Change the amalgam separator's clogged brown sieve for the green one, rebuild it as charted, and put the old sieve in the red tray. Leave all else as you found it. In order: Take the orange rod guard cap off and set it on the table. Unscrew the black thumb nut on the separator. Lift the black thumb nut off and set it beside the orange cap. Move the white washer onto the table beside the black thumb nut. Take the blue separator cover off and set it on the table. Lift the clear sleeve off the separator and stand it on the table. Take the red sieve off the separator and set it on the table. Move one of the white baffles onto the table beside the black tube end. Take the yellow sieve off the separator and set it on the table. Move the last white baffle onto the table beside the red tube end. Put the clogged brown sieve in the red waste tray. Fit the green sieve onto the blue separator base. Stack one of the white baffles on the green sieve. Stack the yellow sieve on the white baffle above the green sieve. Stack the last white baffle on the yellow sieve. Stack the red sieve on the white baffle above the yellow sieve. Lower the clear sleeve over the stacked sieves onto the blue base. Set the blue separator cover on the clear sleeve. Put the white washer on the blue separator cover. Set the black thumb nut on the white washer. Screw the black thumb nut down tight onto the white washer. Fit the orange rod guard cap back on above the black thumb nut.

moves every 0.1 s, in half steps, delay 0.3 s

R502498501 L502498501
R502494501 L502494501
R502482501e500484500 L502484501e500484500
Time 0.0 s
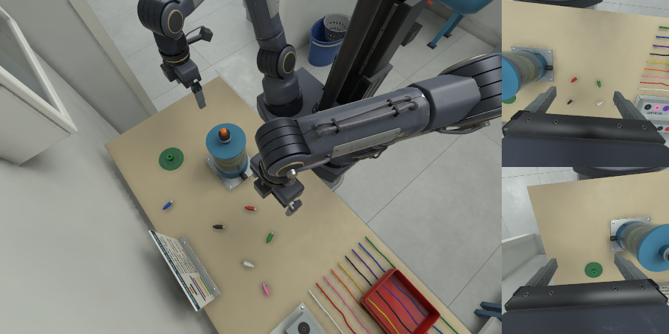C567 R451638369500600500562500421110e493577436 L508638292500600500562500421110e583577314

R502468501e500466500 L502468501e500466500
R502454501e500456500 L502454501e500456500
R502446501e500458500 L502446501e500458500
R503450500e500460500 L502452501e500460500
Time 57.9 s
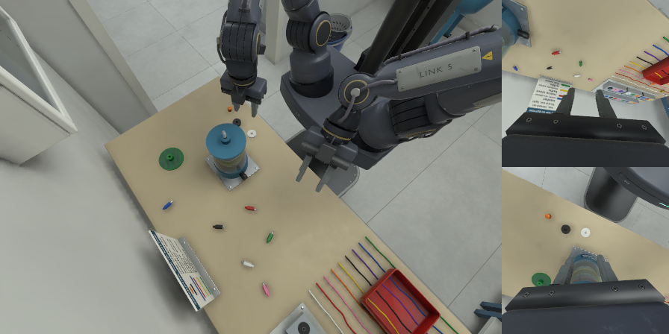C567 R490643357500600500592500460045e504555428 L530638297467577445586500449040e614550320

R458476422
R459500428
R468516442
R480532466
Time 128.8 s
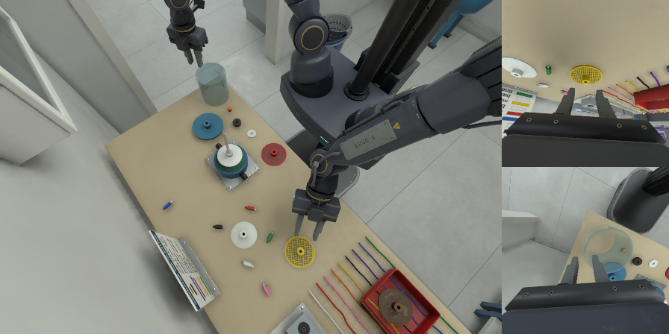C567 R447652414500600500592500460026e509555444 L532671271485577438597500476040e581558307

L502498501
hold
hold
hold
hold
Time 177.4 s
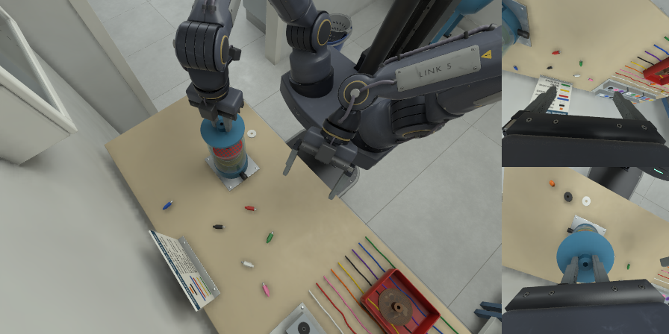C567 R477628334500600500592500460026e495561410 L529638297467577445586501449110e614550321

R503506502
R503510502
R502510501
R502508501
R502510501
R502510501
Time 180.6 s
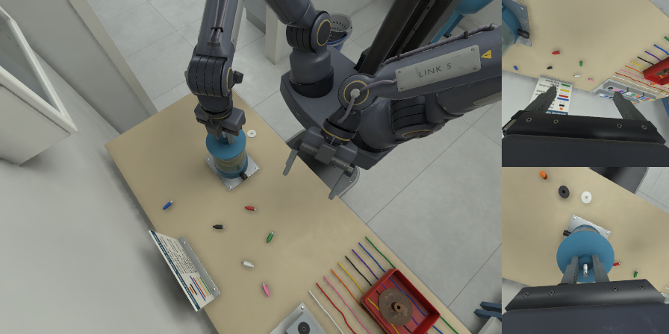C567 R477645334500600500592500460026e492564408 L529638297467577445586501449110e613550321

hold
hold
R502476501
R502454501
R503434502
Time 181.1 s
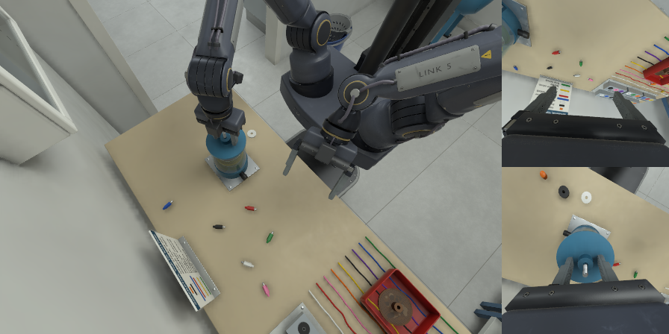C567 R477645334500600500592500460046e492564408 L529638297467577445586501449110e613550321

R504426508500500500503
R514446528
R528472550
R541494572
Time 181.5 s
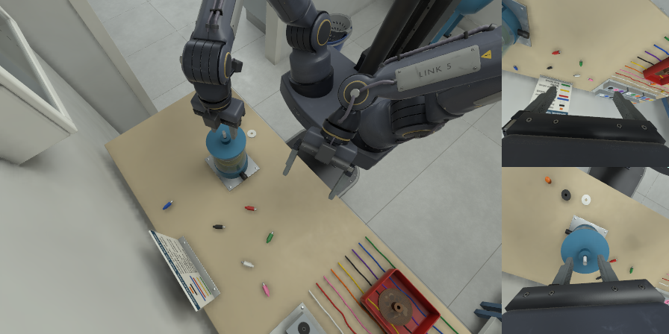C567 R477634334500600500592500460046e494562409 L529638297467577445586501449110e614550321

R549510585
R546540580
R539566565
R528588550
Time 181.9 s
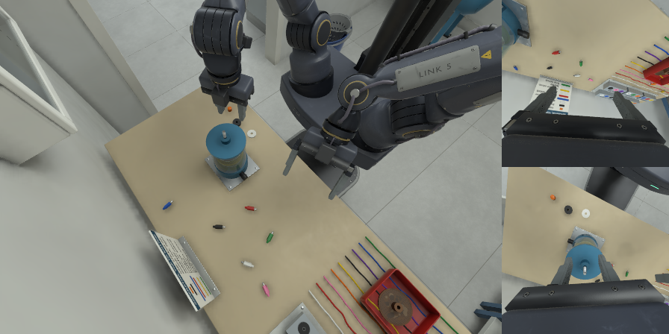C567 R484630346500600500592500460049e500557419 L529638297467577445586501449110e614550321

R520594537e486508502
R519600529
R515600523
R510596517
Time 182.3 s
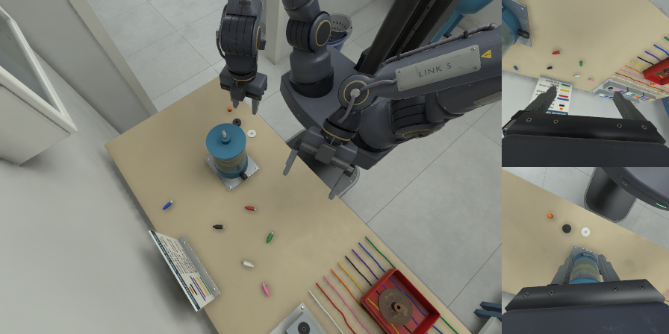C567 R491645359500600500592500460049e505554429 L529638297467577445586501449110e613550321

R506586512
R505564506
R503540502
R502520501
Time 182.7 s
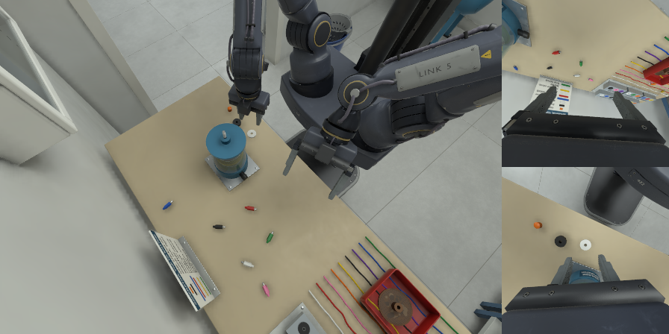C567 R494667363500600500592500460049e499558424 L529638297467577445586501449110e613550321

hold
R502498501
hold
R502500501
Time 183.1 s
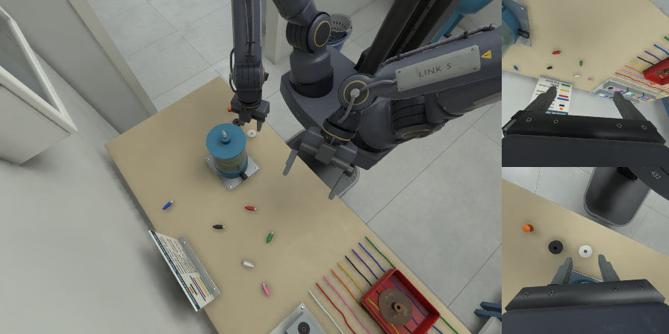C567 R494675364500600500592500460049e494561419 L529638297467577445586501449110e614550321

R502512501
R502524501
R500538500
R502548501
R502544501
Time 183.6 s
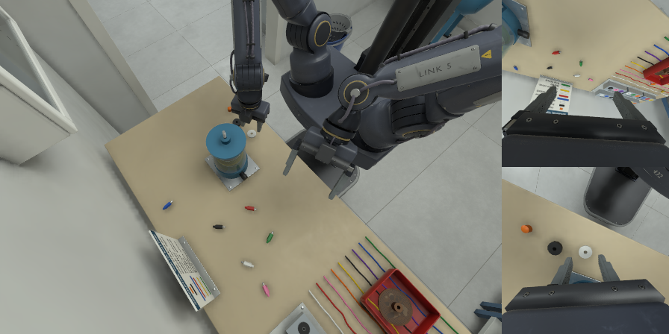C567 R494677364500600500592500460049e494561418 L529638297467577445586501449110e613550321

R502532501
R502514501
hold
hold
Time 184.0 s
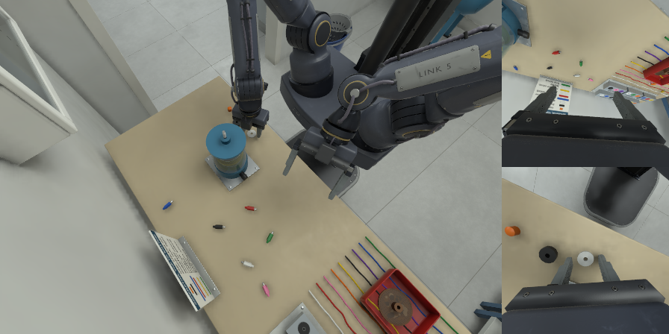C567 R494686364500600500592500460049e490565411 L529638297467577445586501449110e613550321

R502498501500500500460
R502500501500500500460
R502500501500500500460
hold
R502498501500500500465
hold
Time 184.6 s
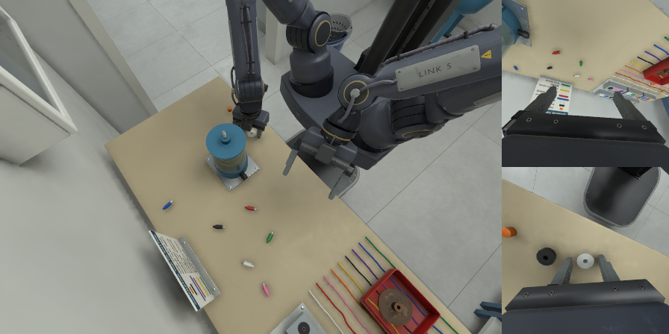C567 R494687364500600500592500460049e489566410 L529638297467577445586501449110e614550321

hold
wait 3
R502478501
R500454500
R500426497
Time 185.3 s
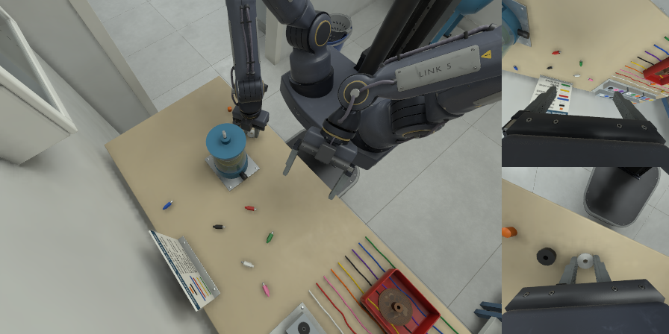C567 R494687364500600500592500460030e489566410 L529638297467577445586501449110e613550321

R496408492
R493400485
R490398480
R488396476
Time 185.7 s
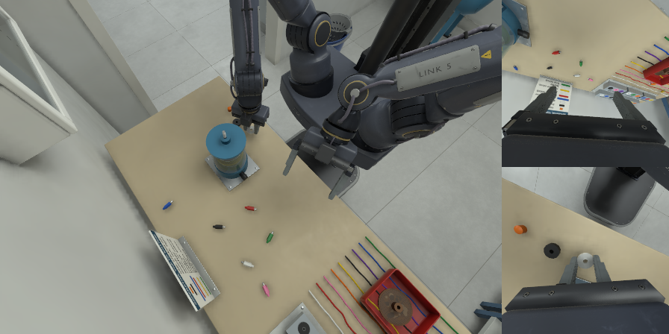C567 R494681364500600500592500460030e493562416 L529638297467577445586501449110e614550321

R488400476
R486400472
R482402467
R476406458e492504487
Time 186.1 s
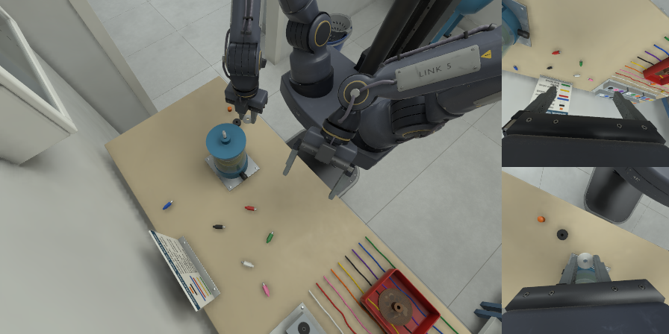C567 R492656359500600500592500460030e501556425 L529638297467577445586501449110e613550321

R473418448e480510470
R463442436
R458468425
R462498433
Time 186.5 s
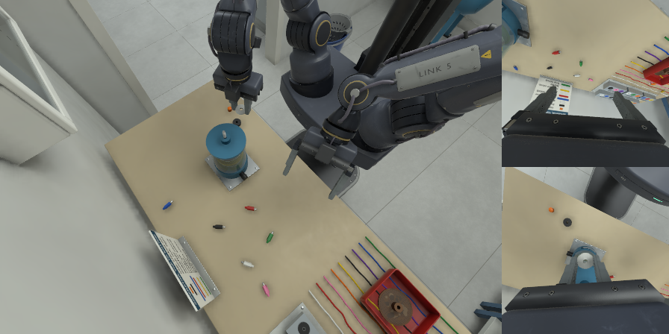C567 R488635352500600500592500461030e503555426 L529638297467577445586501449110e613550321

R474516451
R484524474
R496524492
R500516500499502502500
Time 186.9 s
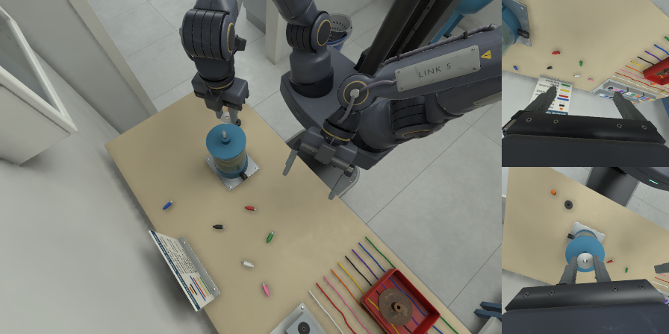C567 R479627337501600501592499461030e496560413 L529638297467577445586501449110e613550321

hold
hold
hold
R502502501
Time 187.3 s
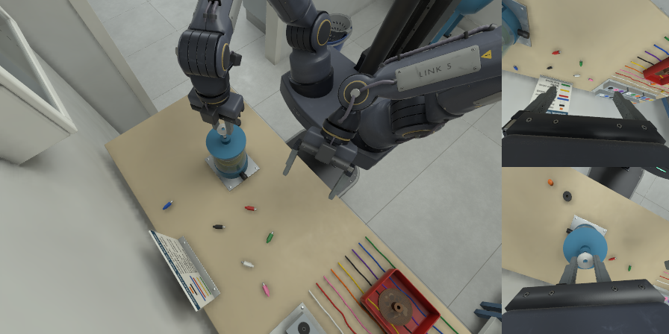C567 R477632334500600500592500460030e494562410 L529638297467577445586501449110e614550321

R502506501
R502510501
R502510501
R502510501
R502510501
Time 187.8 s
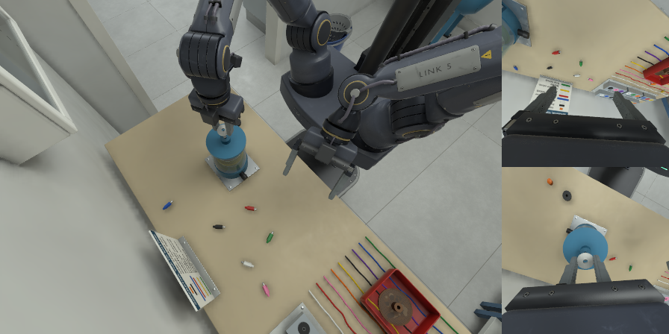C567 R477633334500600500592500460030e494562409 L529638297467577445586501449110e614550321

R502510501
R502510501
R500510503
R500510503
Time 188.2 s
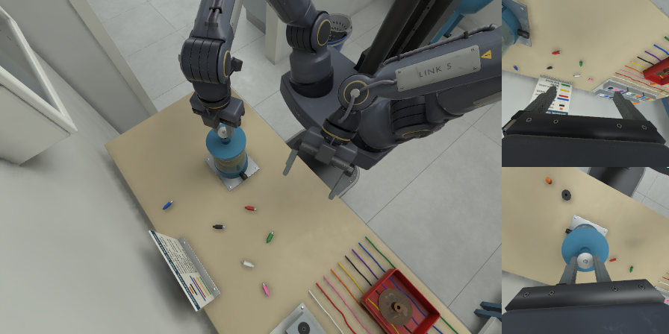C567 R477635334500600500592500460030e493562409 L529638297467577445586501449110e614550321

R502510501
R502510501
R502510501
R502510501
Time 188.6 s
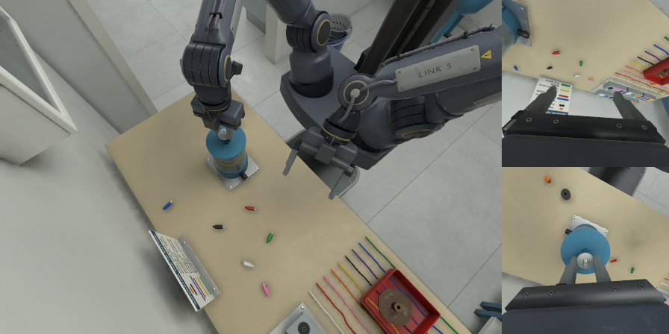C567 R477637334500600500592500460030e493563409 L529638297467577445586501449110e614550321

R503510502
R503508502
R502498501
hold
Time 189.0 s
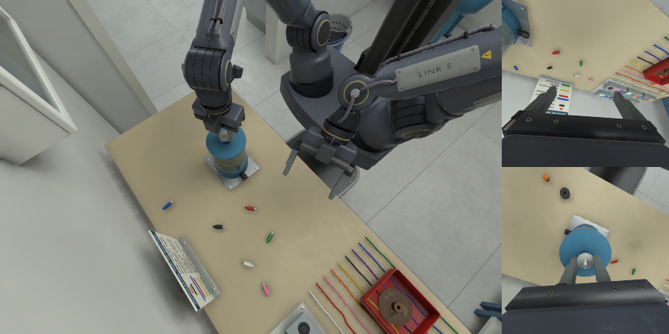C567 R477640334500600500592500460030e492563408 L529638297467577445586501449110e614550321

hold
hold
hold
hold
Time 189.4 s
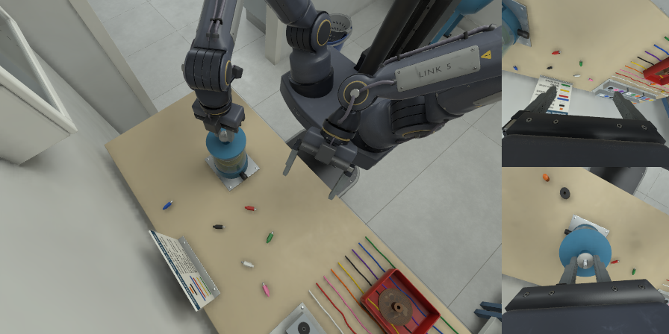C567 R477640334500600500592500460030e492563408 L529638297467577445586501449110e613550321

hold
R502496504
R502494504
R502498501
R502504501
R502508501
R500506503
hold
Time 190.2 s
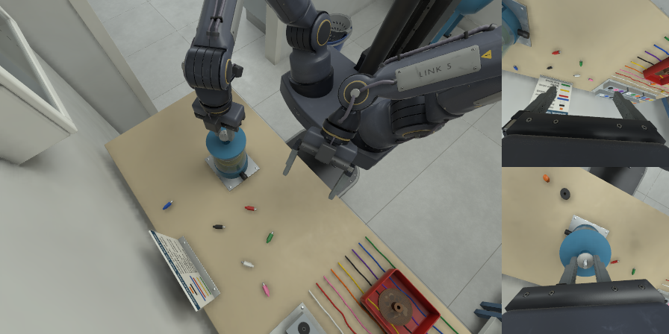C567 R477640334500600500592500460030e493563409 L529638297467577445586501449110e614550321

R502498501
hold
hold
hold
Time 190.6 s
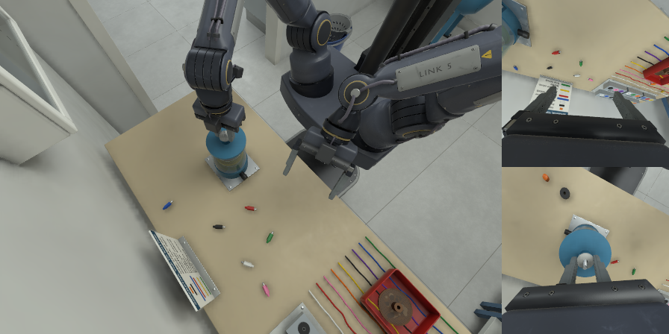C567 R477640334500600500592500460030e492563409 L529638297467577445586501449110e613550321

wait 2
R500498503
R500494503
R502496501
R502500501
R502506501
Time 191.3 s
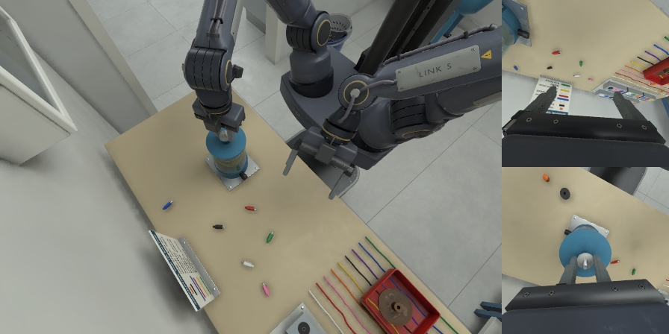C567 R477640334500600500592500460030e493563408 L529638297467577445586501449110e614550321

R500508503
R502506501
hold
hold
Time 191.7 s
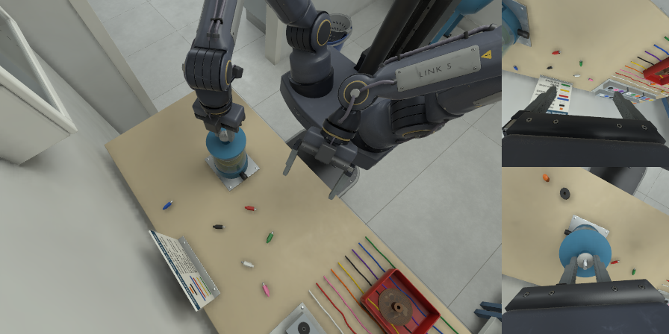C567 R477641334500600500592500460030e492563408 L529638297467577445586501449110e614550321

hold
R502498501500498500518
hold
hold
hold
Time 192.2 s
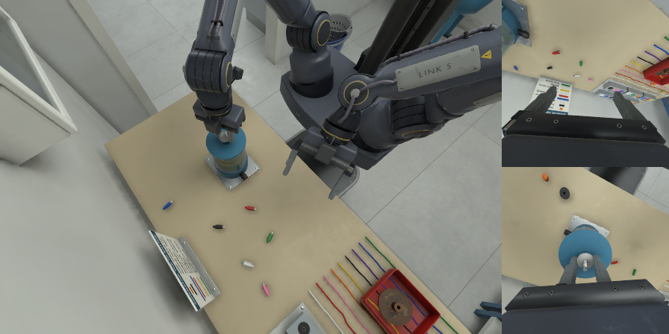C567 R477641334500600500592500460030e492563408 L529638297467577445586501449110e614550321

hold
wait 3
R500478503
R500456503
R502444507
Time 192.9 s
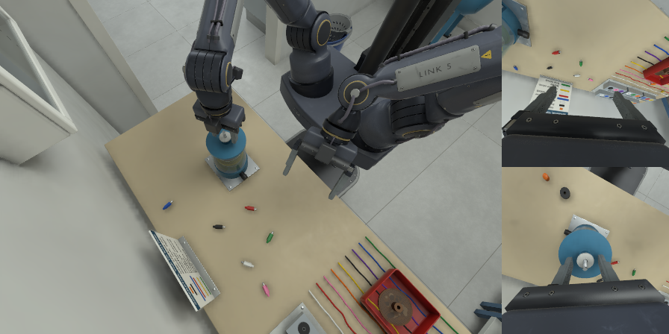C567 R477641334500600500592500460048e492563408 L529638297467577445586501449110e614550321

R503444520
R506462546
R506486574
R506504594
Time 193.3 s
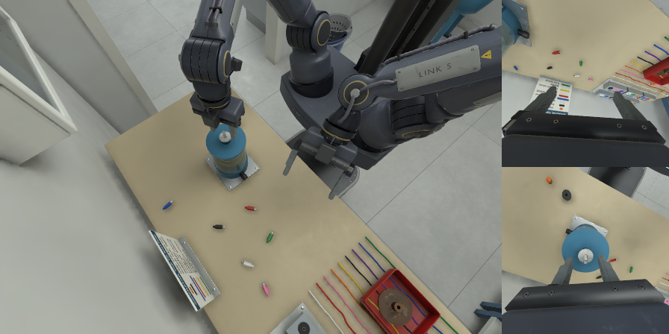C567 R477634334500600500592500460048e494562410 L529638297467577445586501449110e614550321

R508518597
R509542593
R509562579
R507582565
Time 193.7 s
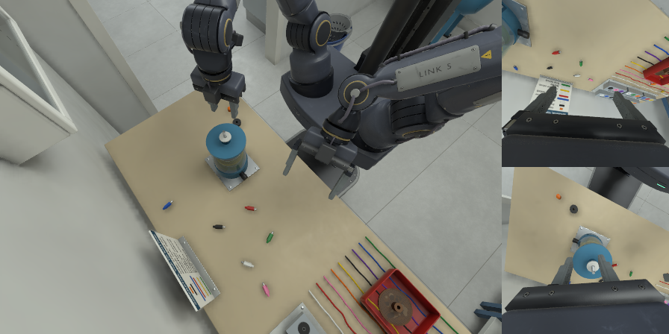C567 R478629346500600500592500460048e500557422 L529638297467577445586501449110e614550321

R505590551
R504594545
R505596541
R505592531500502500500
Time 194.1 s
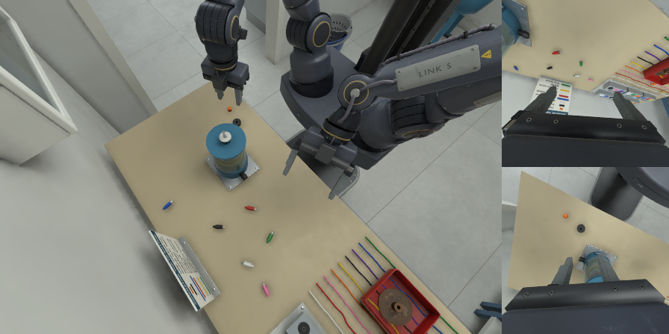C567 R480642366500600500592500460048e506555433 L529638297467577445586501449110e613550321

R503586520
R503564510
R503538502
R503518500
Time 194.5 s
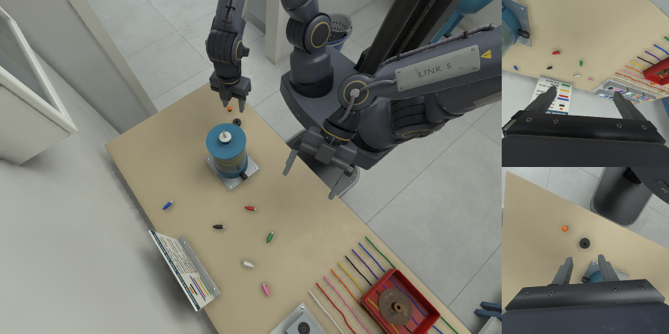C567 R480663374500600500592500460048e501557432 L529638297467577445586501449110e613550321

hold
hold
R502498501
R502502501
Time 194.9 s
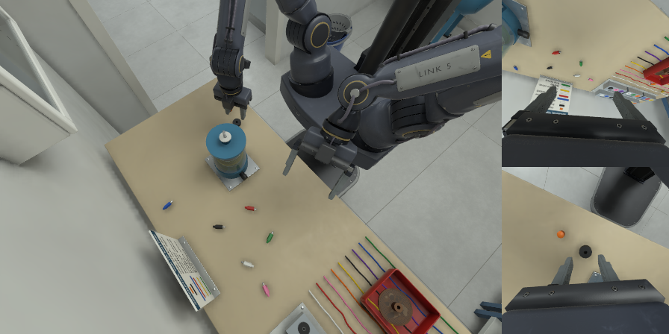C567 R481674375500600500592500460048e496559428 L529638297467577445586501449110e614550321

R502512501
R502524501
R502538501e471518482
R502548501e466524475
R502544501e473520476
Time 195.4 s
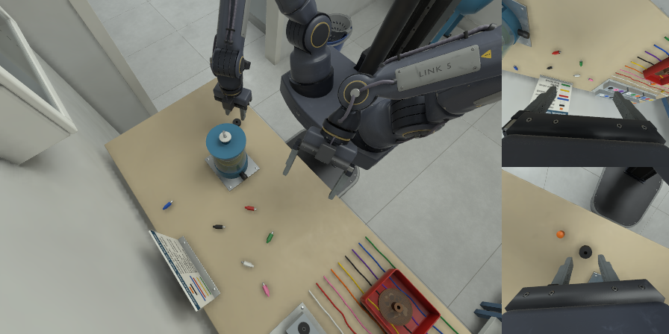C567 R481675375500600500592500460048e495560427 L529638297467577445586501449110e613550321

R503530500e483514483
R503514500
hold
hold
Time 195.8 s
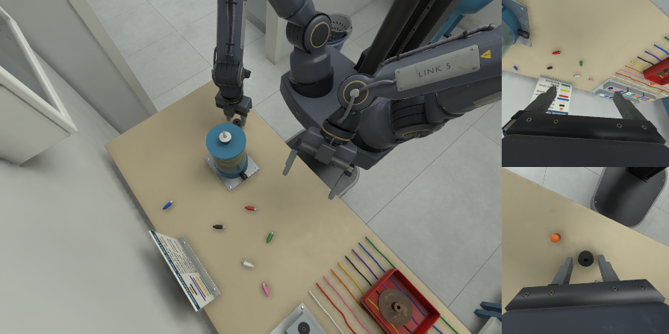C567 R480684375500600500592500460048e489564422 L529638297467577445586500449110e613550321

R502498501500500500460
R502498501500500500460
R502500501499500502460
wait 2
R500498500500500500460
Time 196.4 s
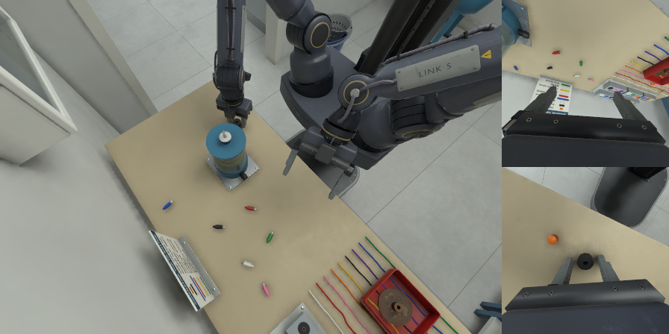C567 R481686375500600500592500460048e488565421 L529638297467577445586501449110e614550321

hold
hold
R502498501
hold
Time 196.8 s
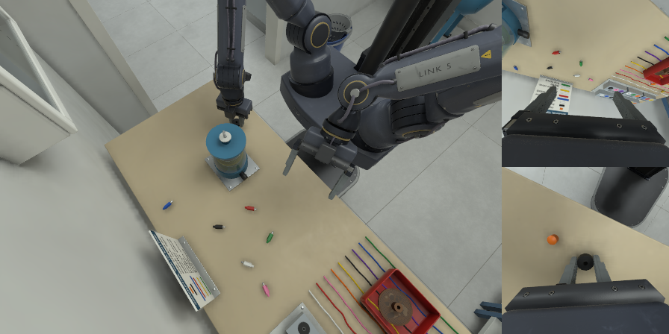C567 R481686375500600500592500460030e488565421 L529638297467577445586501449110e614550321

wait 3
R502478501
R500452500500498500500
R501424496500492500500
R501404488500486500500
R501396478500476500500
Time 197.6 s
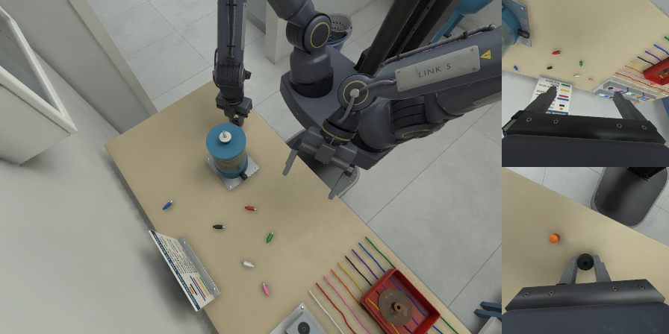C567 R481684375500600500592500460030e489564422 L529638297467577445586501449110e614550321

R500400473501468498500
R498406469501464498500
R498408469500462500500
R499410467500462500500
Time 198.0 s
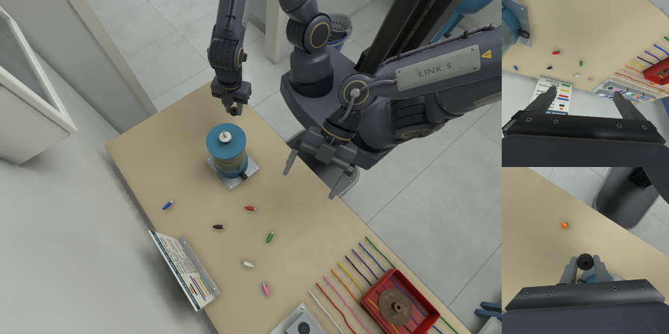C567 R480665372499600499595500470030e499558431 L529638297467577445586501449110e614550321

R499412467500462500500
R499424464500464500500
R497432463500464500500
R497446460500464500500
